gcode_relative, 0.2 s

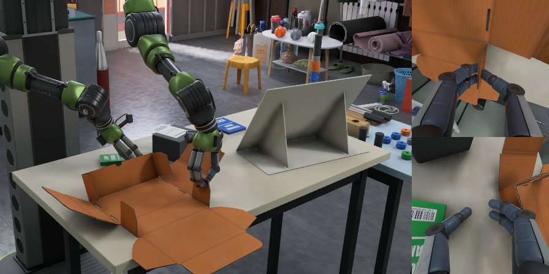R 379 84 832, 51 41 -75, 86 -21 47, 30, tips 0 -24 145, 12 23 147, -12 23 147. L 652 127 863, 21 -30 -93, 0 95 -30, 0, tips 0 7 144, 12 -6 146, -12 -7 146. Base. Camera 1690 -741 1555, -71 60 -38, 63 77 3

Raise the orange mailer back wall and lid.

T1 G91 G1 X12.2 Y0.7 Z-0.2 A0.0 B-3.3 C-2.0 S29.9
T2 G91 G1 X0.3 Y-0.4 Z0.3
